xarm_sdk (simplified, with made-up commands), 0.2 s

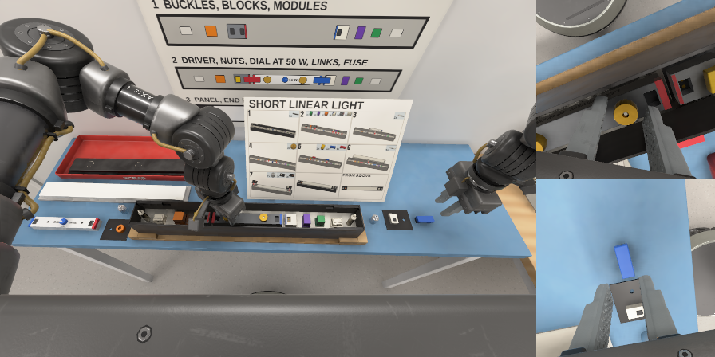R 386 -453 953, 0 0 -100, -100 2 0, 27. L 372 110 924, 0 0 -100, 60 80 0, 35. Base. Head 0 57. Camera 120 0 1499, 54 0 -84, 0 -100 0
right.set_servo_cartesian([385.8, -453.4, 952.9, 179.8, 0.1, -91.4])
right.set_gripper_position(207)
left.set_servo_cartesian([372.0, 109.5, 924.1, -180.0, 0.0, 142.9])
left.set_gripper_position(273)
base.move(0.0, 0.0, 0.0)
head.move(0.0, 57.3)

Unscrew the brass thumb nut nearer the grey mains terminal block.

right.set_servo_cartesian([386.0, -453.3, 952.7, 179.8, 0.1, -91.4])
left.set_servo_cartesian([371.1, 109.4, 924.1, -180.0, 0.0, 116.7])
base.move(0.2, 0.0, 0.0)
